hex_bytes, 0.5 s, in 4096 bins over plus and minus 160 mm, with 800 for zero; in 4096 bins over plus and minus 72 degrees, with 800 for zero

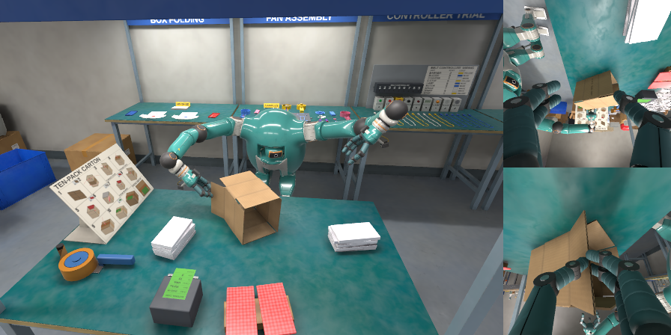R -192 653 992, 70 72 -2, 4 -1 100, 0, tips 0 -6 144, 12 6 146, -12 6 146. L 389 455 959, -57 82 9, -14 1 -99, 79, tips 0 49 146, 12 -47 147, -12 -47 147. Base. Camera 765, -1 46 89, 100 1 0

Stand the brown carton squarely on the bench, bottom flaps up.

75F9168A7800800800FFF8008008008008008008008008008008008008008008005F580080080080080080080080080094175E800
